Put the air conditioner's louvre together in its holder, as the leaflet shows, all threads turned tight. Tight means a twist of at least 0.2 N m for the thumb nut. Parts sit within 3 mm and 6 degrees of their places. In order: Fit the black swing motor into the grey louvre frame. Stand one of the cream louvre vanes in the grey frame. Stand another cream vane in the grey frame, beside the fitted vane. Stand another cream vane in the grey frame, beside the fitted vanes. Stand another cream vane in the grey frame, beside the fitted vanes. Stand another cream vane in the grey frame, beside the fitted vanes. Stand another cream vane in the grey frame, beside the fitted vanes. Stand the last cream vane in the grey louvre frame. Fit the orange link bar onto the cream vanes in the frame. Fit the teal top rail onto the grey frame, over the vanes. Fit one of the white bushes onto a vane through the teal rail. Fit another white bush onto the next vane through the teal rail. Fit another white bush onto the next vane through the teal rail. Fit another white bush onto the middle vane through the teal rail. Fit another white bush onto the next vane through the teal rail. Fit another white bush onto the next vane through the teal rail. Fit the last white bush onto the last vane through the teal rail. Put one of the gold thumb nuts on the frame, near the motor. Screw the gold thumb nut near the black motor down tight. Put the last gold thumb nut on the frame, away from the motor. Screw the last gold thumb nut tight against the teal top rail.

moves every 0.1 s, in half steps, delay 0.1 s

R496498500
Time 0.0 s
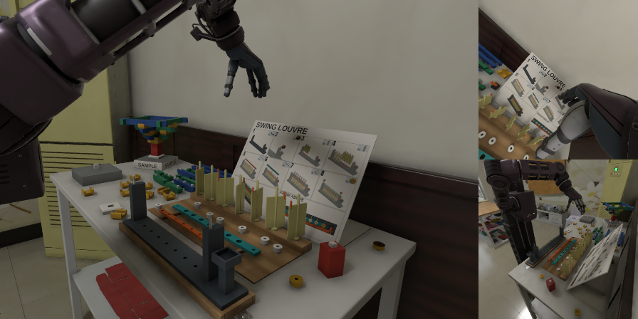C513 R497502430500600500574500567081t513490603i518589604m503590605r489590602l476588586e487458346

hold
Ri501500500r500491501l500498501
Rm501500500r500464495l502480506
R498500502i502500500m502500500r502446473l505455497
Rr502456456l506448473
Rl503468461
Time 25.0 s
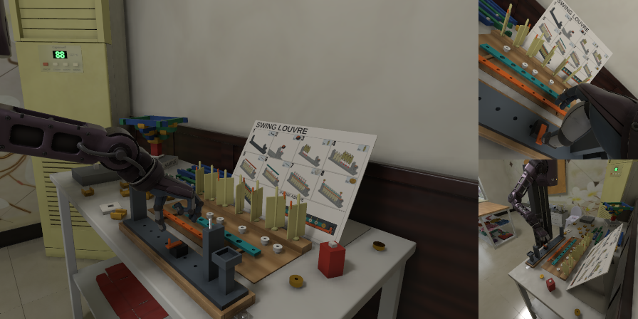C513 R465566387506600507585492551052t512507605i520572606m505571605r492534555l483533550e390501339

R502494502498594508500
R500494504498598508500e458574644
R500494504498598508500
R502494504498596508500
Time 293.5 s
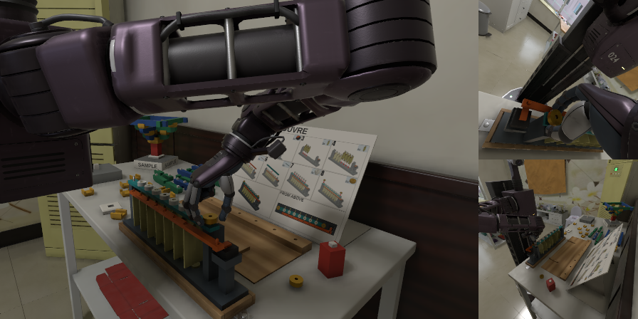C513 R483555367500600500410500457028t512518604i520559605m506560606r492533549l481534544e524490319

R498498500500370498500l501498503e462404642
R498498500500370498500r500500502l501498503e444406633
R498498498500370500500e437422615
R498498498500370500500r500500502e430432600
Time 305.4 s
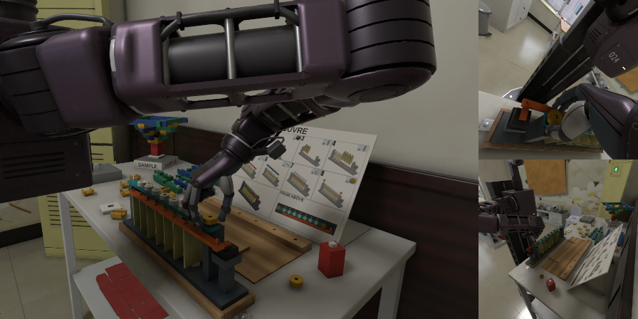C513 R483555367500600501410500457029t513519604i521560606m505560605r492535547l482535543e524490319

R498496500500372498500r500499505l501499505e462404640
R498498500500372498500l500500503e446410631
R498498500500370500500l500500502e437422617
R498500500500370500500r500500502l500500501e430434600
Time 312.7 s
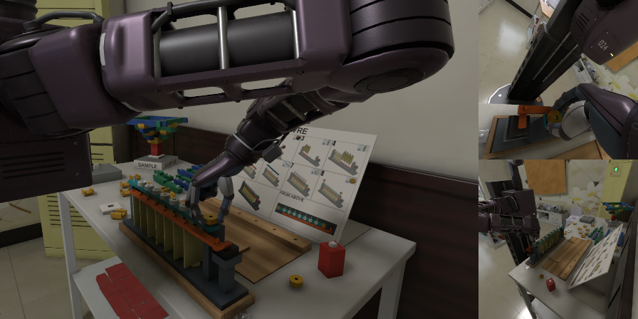C513 R483555367500600500400500497018t513523604i520553605m506555605r492534548l482534544e522488311

R498498500500548500500i499489497r499501499l500501499
R498498502500522500500
hold
hold
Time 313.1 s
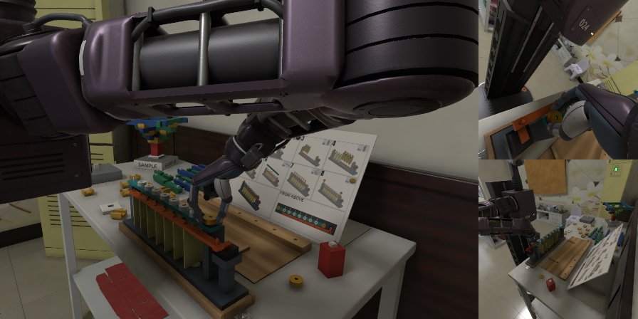C513 R483555367500600501405500531018t512523604i521552605m506555605r491535547l482535543e520492301

hold
R498498502498498500500t502511498i499495499m499494498
R498498502498488500500t500499500i499500500m500499500
R500500502500448498500t500498500i500502500m500502500
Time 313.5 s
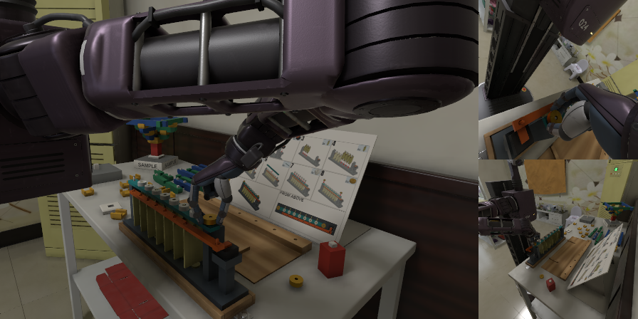C513 R483555367500600500405500531019t512522604i521553606m506555606r491535547l482535543e520492301

R500500502500404498500t500496500i500504500m500504500
R498500502500376500500t500495499i500508499m500506499r500500501l500500501e525482616
R498500504500370500500t500495500i499507499r500498503l501497503e512460633
R498500502500370500500t500499500i499504500m499502500r500499505l500499503e494426640
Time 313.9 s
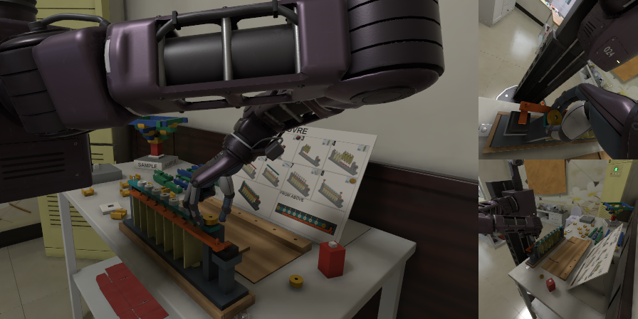C513 R483555367500600500406500467029t512518604i521559605m506560605r491535548l481535543e523490316

R498498500500372500500l501499505e472408643
R498496500500370500500i500499500r500500502l500500504e454406636
R498498500500370500500r500500502e438412627
R498500500500370498500l500499502e436430608
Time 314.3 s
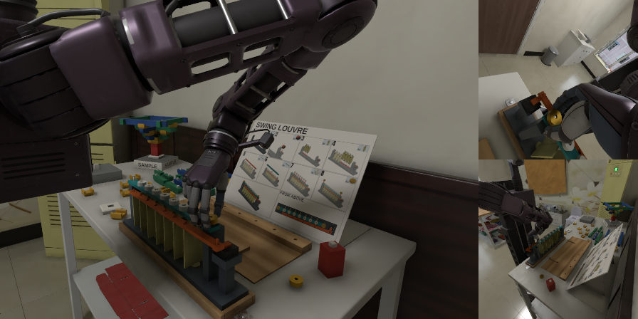C513 R483555367500600501466500406031t513517604i520561605m505561605r491534552l482533548e519475343

R498498500500378498500r500500502l500500501e431440590
R498498500500420500500r500500502l501500501e451460553
R498498500498466500500
hold
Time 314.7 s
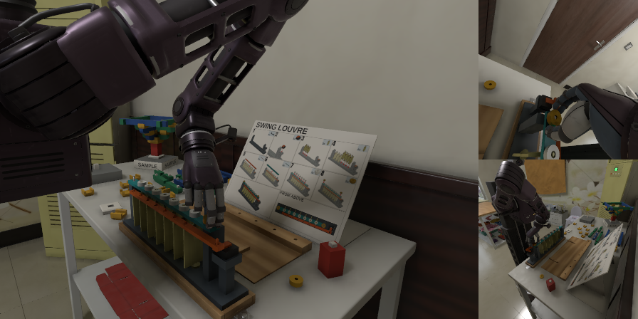C513 R483554367500600500533500406031t513518604i520560605m505561605r491534555l482533550e507462360

Rr500500501
hold
Rt500505500i500495500m500495500
R496500500500504500500
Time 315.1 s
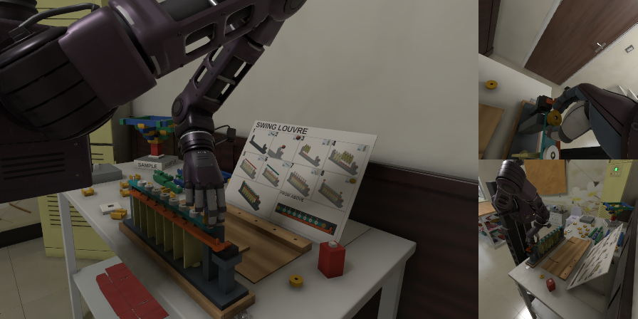C513 R483555367500600500534500406030t513518604i520560605m505561605r492534555l482533550e506462361

R498500500500508500500i500495500m500494500
R498500500500514500500t500504500i500495500m500494500
R498498500500530500500t500499500i499500500m500494500
R498500502500554500500t501507498i499497499m500497498r500500499
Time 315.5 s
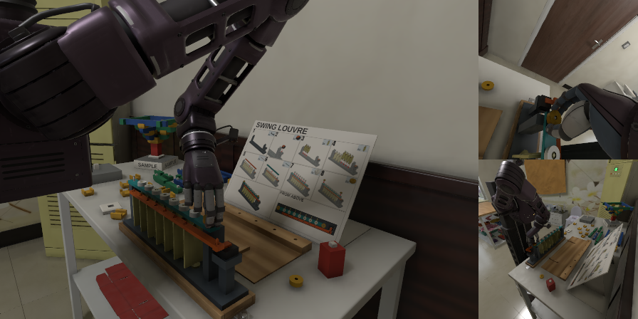C513 R483555367500600500527500404021t512521605i521555606m505555606r492534556l482533550e507462361

R498500502500570500500t502516496i499494498m500495497r500500497l500500498e520508467
R498500502500578500500
R498498502500578500500t504517495i499493498m500494497
R500498500500578500500t505518495i498492498m499492497r500500498l501500498e534524438
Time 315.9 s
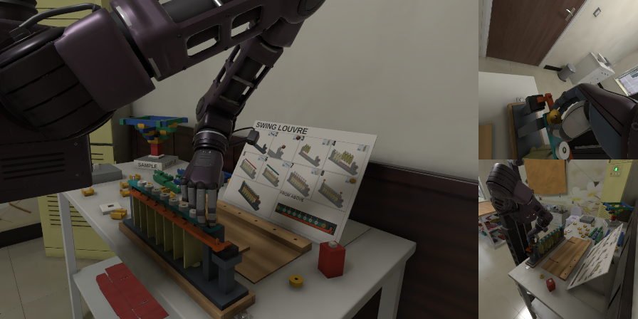C513 R483555367500600500480500402019t510523604i520555605m506555605r492534553l482533548e511464355

R498500500500578500500t505518494i498491497m499491496r500500498e538536428
R498500500500578500500t506519494r500500498l501500498e539544418
R498498500500578500500r500500498l500500498e535550410
R498498500500578500500t507519494r500500498e530554406
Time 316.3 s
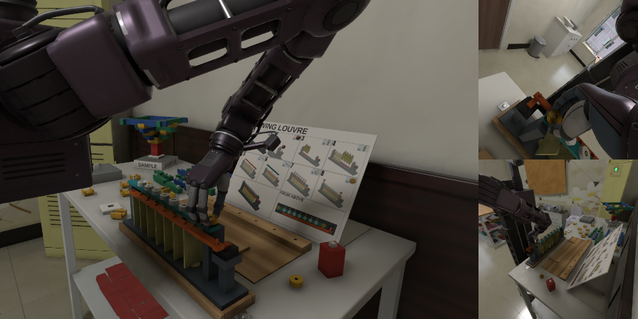C513 R483555367499600500433500426018t509524604i520554605m505555605r492534551l483533546e518470341

R498498500500570500500e521554411
R498500500500500500500t509519493r500501498l500501498e500500500
Re492480534
Rt511519494m500490496
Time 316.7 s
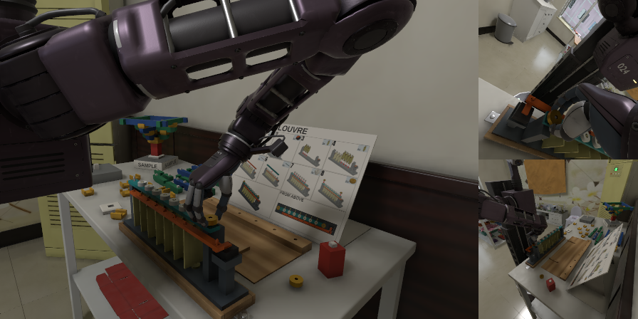C513 R483555366499600500418500443018t509524604i520554605m505555605r492534549l482534544e522478329

R498498502
Rt508518494i498489497r500501499l500501499
hold
hold
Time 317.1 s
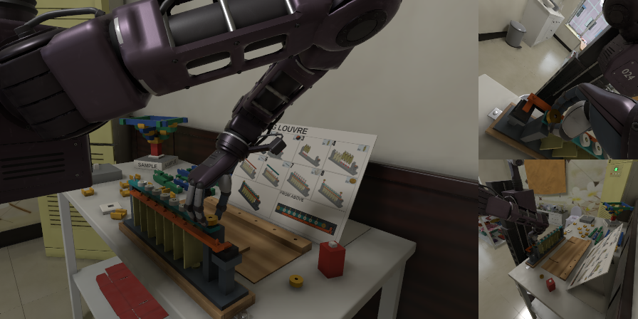C513 R483555367499600500420499440018t511524604i520555605m505555605r492535547l482535543e521476333

Rt508517494i498490497m499491496
R498500500500498498500t504509498i499495499m500496499
R498500500500492498500t499500500i500501500m500501500
R498500500500460498500t500498500i500502500m500502500
R498500500500428500500t500496500i500504500m500504500e491492558
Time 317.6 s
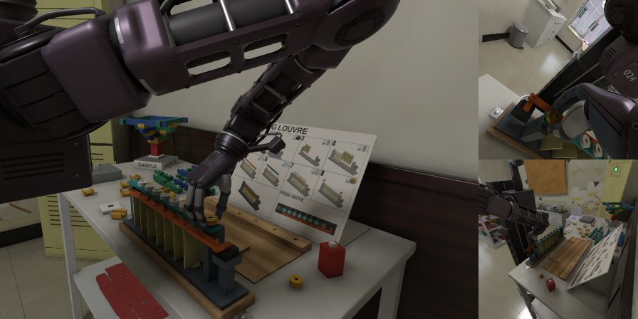C513 R483555367500600500423500436021t510523604i521556605m505556605r492535547l482535543e521475333

R498500500500406500500i500504500m500504500e481480577
R498498502500408500500t500497500e471468578
R498498500498440500500t501498500r500500502l500499503
R498500500498474500500r500499503
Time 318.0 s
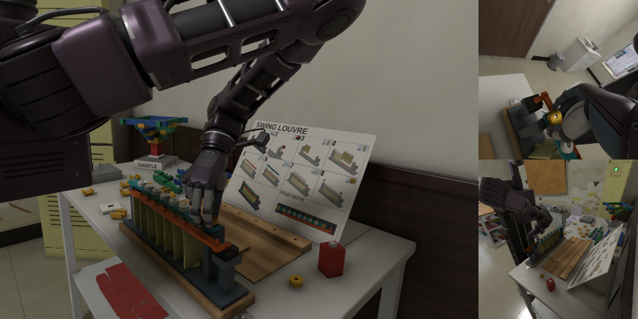C513 R483555367500600500471500404028t511519604i521560605m505560605r492535547l482535543e518472346

Ri499500500r500498504l501498505
Rt501499500r500499505l500500503
hold
Rt501504500i500495500m500495500r500500504l500499503
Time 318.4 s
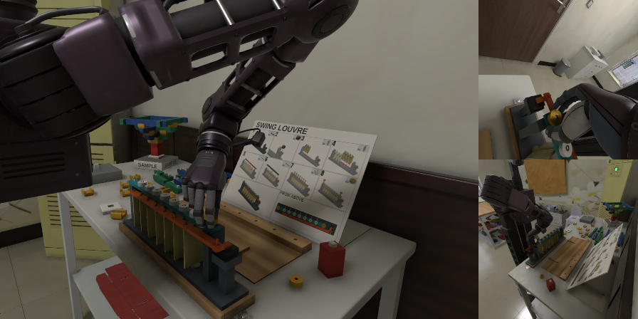C513 R484555367500600500476500403029t512518604i520560605m505560605r492533553l482534548e516471349

R498498500
R500498498502500498500i500495500m500495500
Rt500503501i500495500m500500499
R500498500500508500500t500498501i500494500m500501500
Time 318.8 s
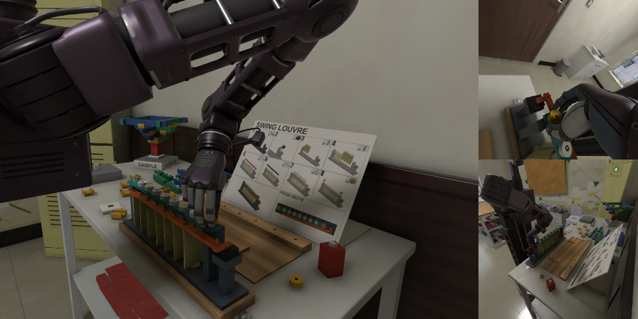C513 R484555366500600500476500403022t513521604i520556605m505556605r492533556l482532550e517471349

R498498502500522500500t500499500i500498500m500499500
R498500502500534500500t501509497i499495498m500494498r500500499l500501499e505500478
R498500502500540500500t502518495i498492497m500491497r500500497l501500498
R498500502500540500500t502517495i498491497m500491497
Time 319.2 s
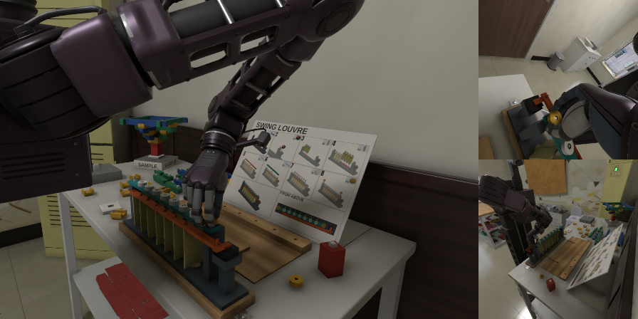C513 R484555366500600500461500408019t512523604i520553605m505556605r492533555l482533550e517471346

R498498502500540500500t503517495m499490496l501500498
R498498500500540500500t504519494i499491497m499488496r500500498l501500498
R498498502500540500500t506522492i499490496m499487494r500500498e506500468
R496500502500540500500m499486494r500500498l500500498
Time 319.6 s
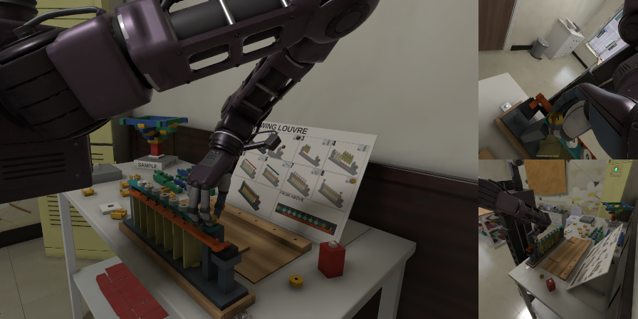C513 R484555366500600500438500422018t508523604i520551605m506557605r492533552l483533547e519472340

R496498502500542500500t510523492r500500498l500500498e510516459
R496498502500534500500r500500498
R498498502500522500500
Rt512522492m499485494r499501498l500501498
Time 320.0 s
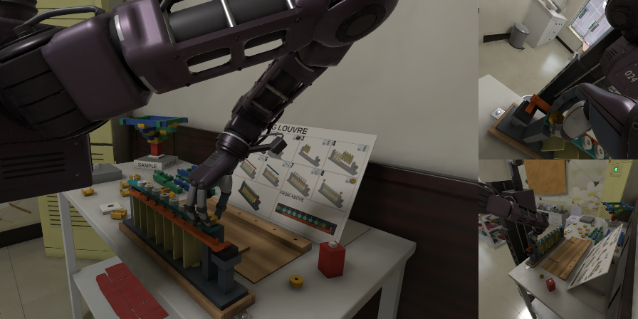C513 R484555366500600500421500439017t507524603i521551604m505557605r492533550l483533545e521474333

hold
Rt514522492i497491497
hold
hold
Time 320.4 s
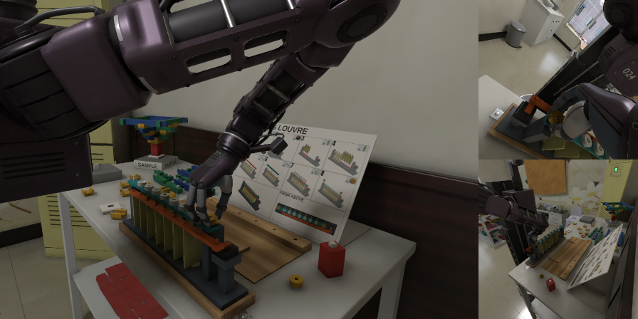C513 R484555366500600500420500440017t508525603i522551605m504556605r491534548l482534544e521475333

R496498500500490500500t513522491i496490496r500501499l500501499
R496498500500478500500
R498498502500472500500
R498498502500472498500
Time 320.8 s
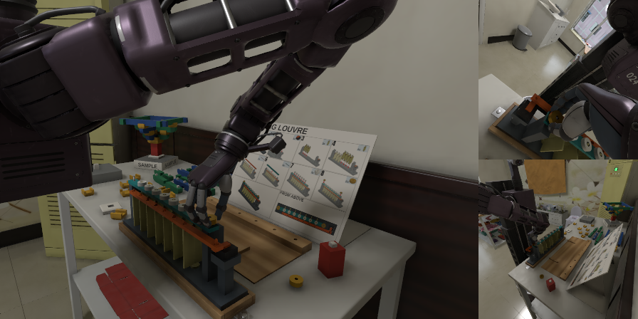C513 R484555366500600500426500433017t510524604i520552605m504556605r492535547l482535543e521475334

R498498502500482500500
hold
hold
hold
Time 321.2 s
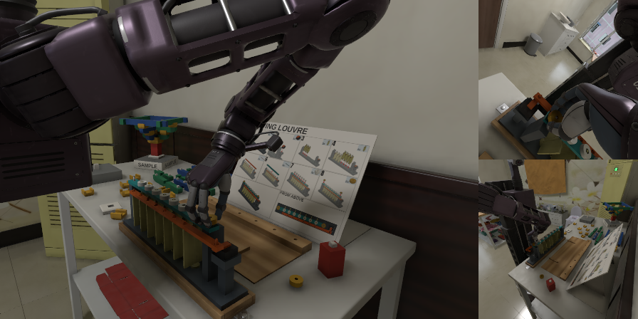C513 R484555367500600500434500425017t513524604i520553605m503556605r492535547l482535543e520475337

hold
Rt506517495i498490497m501490496r500501500
Rt502506499i499497499m500496499
Rt500499500i500501500m500501500r500499500
Rt500497500i500503500m500503500r500499500
Rt501495500i500505500m500505500
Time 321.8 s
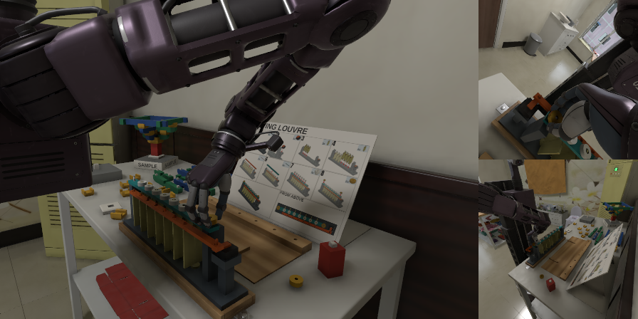C513 R484554366500600500434500425021t512523604i521554605m503557606r492535547l482535543e520475337

Rt501495500i499507500m501505500r500500503l500499501
Rt500496500i499506500r500499503l500499504
R498500500t500498500i499503500m501500500r500499506
Rm501499500
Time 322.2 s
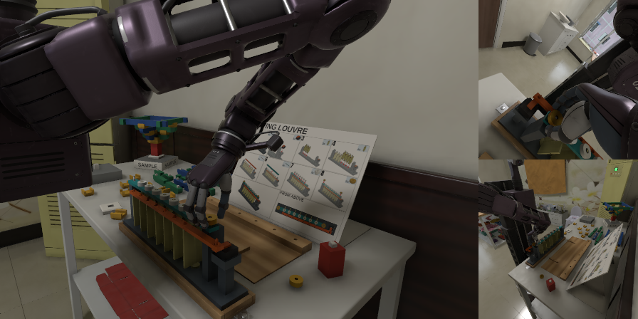C513 R484554367500600500434500425032t513518604i520562605m504562606r492534550l482534545e520475337

Ri500499500l501499504
Rr500500502
hold
Rr500500501l500500501
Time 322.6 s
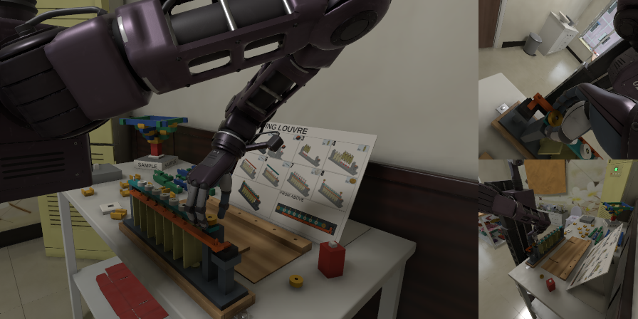C513 R484554366500600500433500425031t513517604i520561605m505561606r492533555l482533549e520475337

Rr500501501
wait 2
R498494500t500492501i500509500m500508500
R498488500
R498478500t500493500
R500472502500504498500
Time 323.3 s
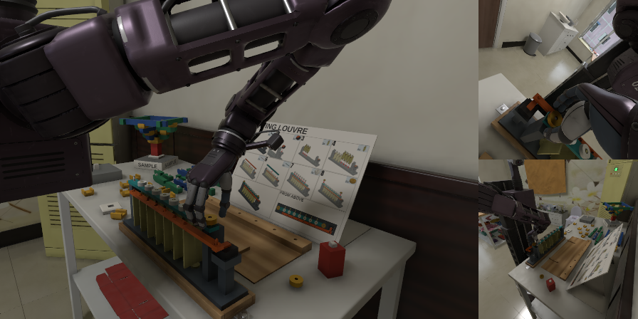C513 R484553366500600500434500425043t513512605i520567605m505567606r492534555l482533550e520474336

R516472503500520498500
R534478506500540500500e501496450
R558492505500564500500e504510430
R576508508500582500500e506526424
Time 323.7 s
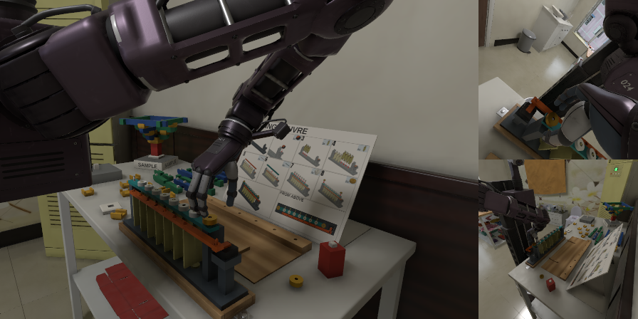C513 R487548367500600500424500435048t513509604i520570605m505569606r492534555l482533550e520472330

R586534511500592500500e511558418
R589560511500596500500e513590421
R589582511500596500500e508602426
R588590509500596498500e502594440
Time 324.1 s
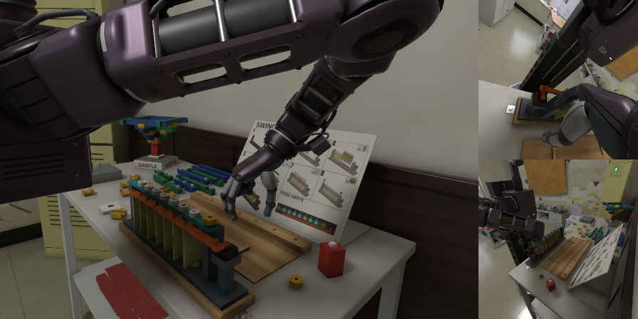C513 R503554369500600500401500488048t513509604i520570605m505569606r492534555l482533550e522483316

R584592509500590498500e497580454
R576586508500582498500
R554568507500560498500
R530546506500534498500
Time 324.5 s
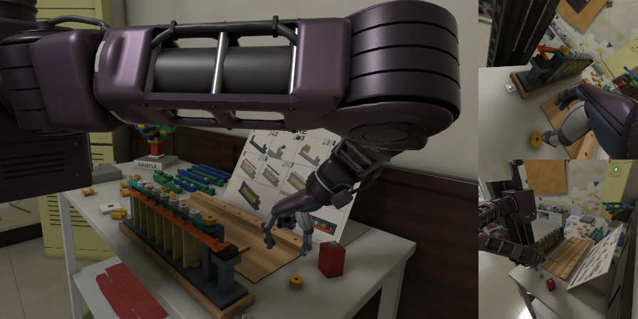C513 R520572370499600500412499548048t513509604i520570605m505569606r492534555l482533550e522499307

R510526505502514498500
R502514504
R498506502
R496502502500500498500
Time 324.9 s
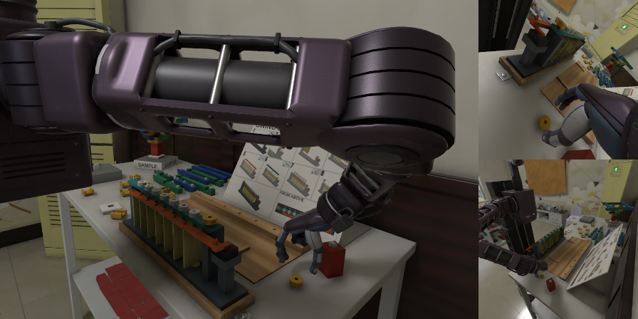C513 R524578371499600500421499561048t513509604i520570605m505569606r492534555l482533550e522502307

hold
R498498500
hold
hold
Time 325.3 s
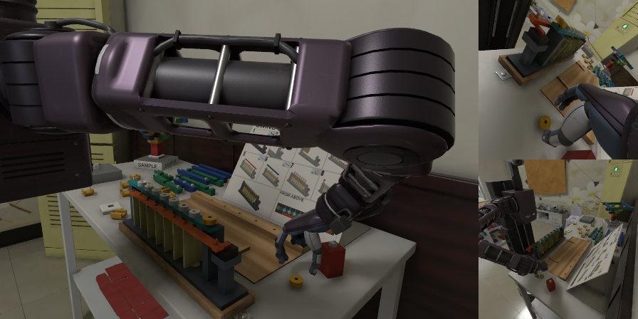C513 R524579371500600500421500561048t513509604i520570605m505569606r492534555l482533550e522502307

hold
R498516502t500506500i500495500m500495500
R498532504
R498540504i500495500m500495500
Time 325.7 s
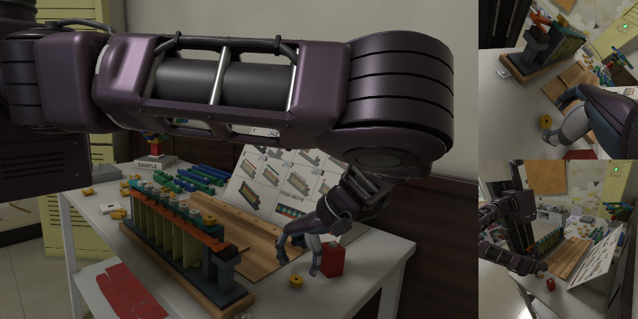C513 R524581371500600500421500561043t513511604i520567605m505567606r492534555l482533550e522503307

R498538502t500504500i500495500m500494500
R498528500t500504500i500495500m500494500
R498516500i500495500m500494500
Rt500504500i500495500m500494500
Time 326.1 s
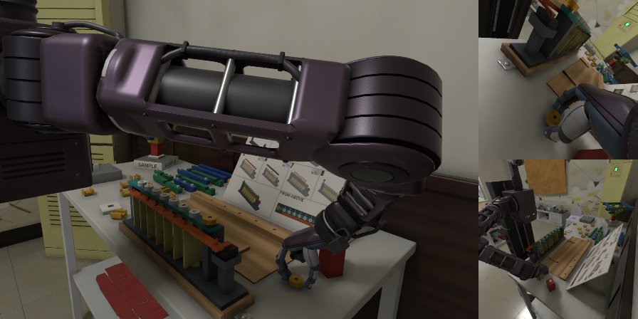C513 R524588371500600500421500561031t513517604i520561605m505560606r492534555l482533550e522506309

Rt500504500i500495500m500494500
Rt500504500i500495500m500494500
Rt500504500i500495500m500494499
Rt500499500i500495500m500499499
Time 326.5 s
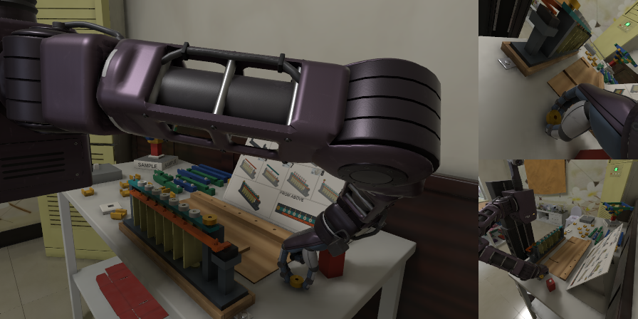C513 R524588371500600500421500561022t513520605i520555605m505554606r492534555l482533550e522507310

Rt500501500i500499500m500498499
R498496500t500508498i500498499m500496498r500500499
R498488500t501514497i499497498m500494498r500500497l500500498
R498474502t501512498m500495499l501500498
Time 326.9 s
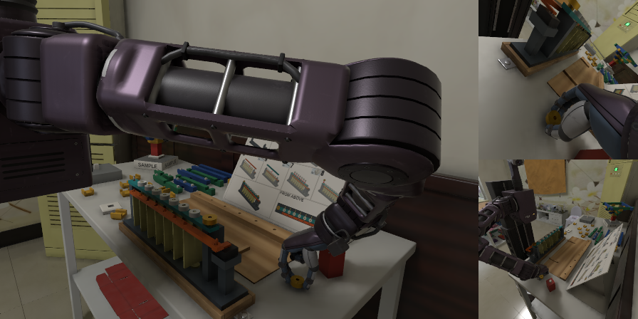C513 R524588371500600500421500561020t513520604i520554605m505552605r492534555l482533550e522507309

R498462502i499495499
R498460500t500510498m500494498r500500498l501500498
R498466500r500500498
R498480500r500500498l500500498
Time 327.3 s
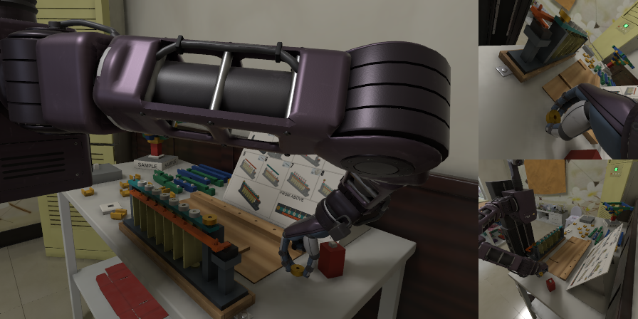C513 R524581371500600500421500561019t513521605i520554605m505552606r492534552l483533547e522504307

hold
Ri499494498r500500498l500500498
Rt500511497r500500498
Rr500500498
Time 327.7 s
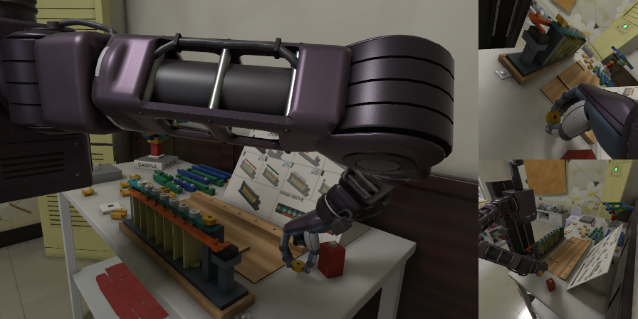C513 R524579371500600500421500561019t513521605i520554605m505552606r492534550l483533545e522503306

Rl500501499 B500504503
B498516510
R496498504498500500500 B496532520
Rt501512497r499501499l500501499 B494545528
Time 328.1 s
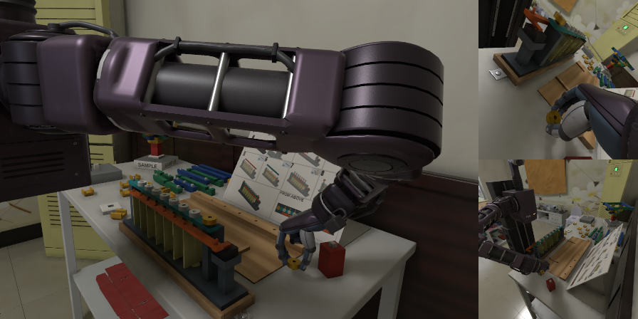C513 R521580376500600501420499560019t513521605i520554605m505552606r492534548l482534544e520503310

B494551531
B494550531
B495541526
Rr500501499l500501500 B496527517
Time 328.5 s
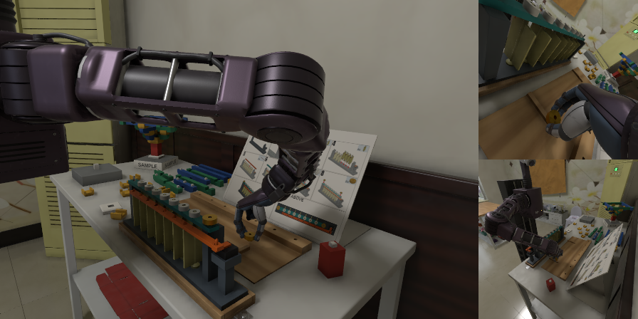C513 R500579401501600499414501552019t513521605i520554605m505552606r491535548l482534543e507503333

B498513508
B500511507
R502500496 B501523514
R496498504500500500500 B501539524
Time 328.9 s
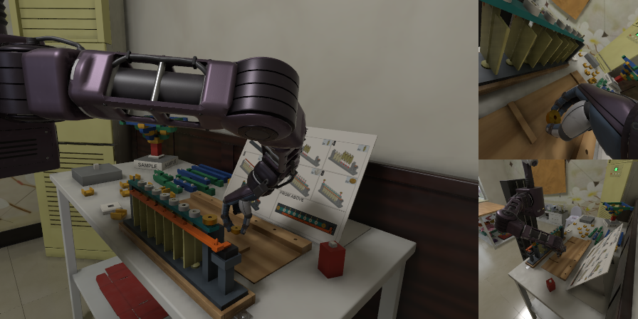C513 R494580407500600500413500549019t513521605i520554605m505552606r491535547l482535543e501503343

B500550531
R490496507 B500552532
B500546528
B501534521
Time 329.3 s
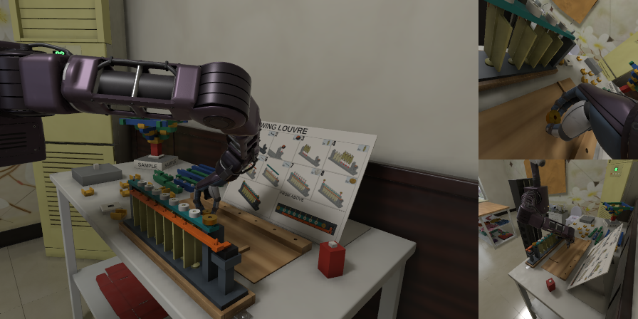C513 R472579432500600500409501541019t513521605i520554605m505552606r491535547l482535543e488503365

B500519512
hold
hold
hold
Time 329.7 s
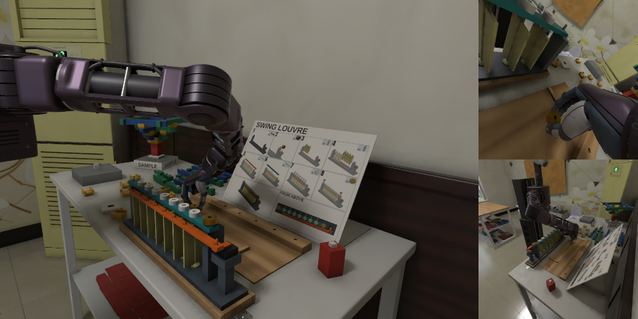C513 R465579439500600500408500538019t513521605i520554605m505552606r491535547l482535543e480503375

hold
hold
hold
hold
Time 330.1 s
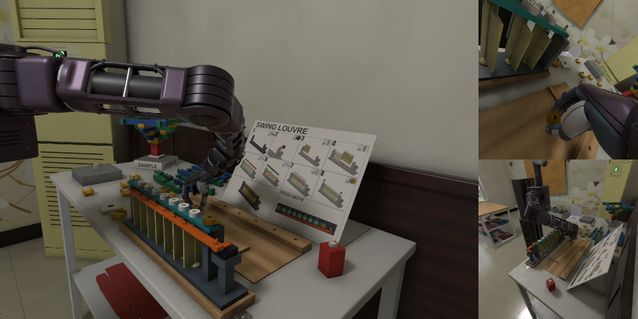C513 R466579438500600500408500538019t513521605i520554605m505552606r491535547l482535543e480503375

R496498498
R486488497500494500500
R474474492500488500500
R455452487500478500500
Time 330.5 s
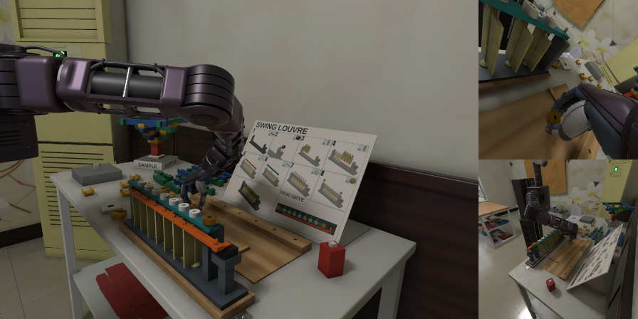C513 R464578438500600500407500536019t513521605i520554605m505552606r491535547l482535543e480503375

R437436480500470500500t502512497r500501500
R421422475500464500500
R415416473500460500500t502513496m500493497e499468490
R413412473500458500500t501514496i499493498e498462502
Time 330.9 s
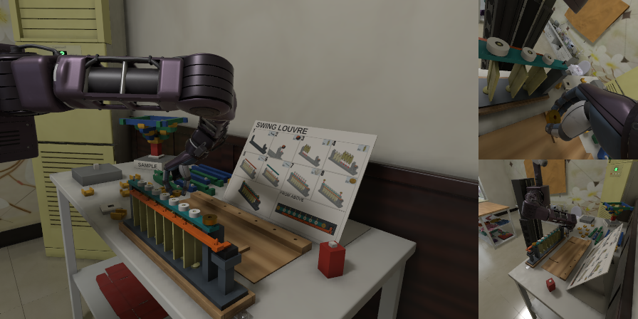C513 R452565434500600500401500516019t514521605i520554605m505552606r492536547l482535543e480499372

R411416473500458500500
R411426473498458502500m499493497
R415444473498460502500
R437474480498470502500
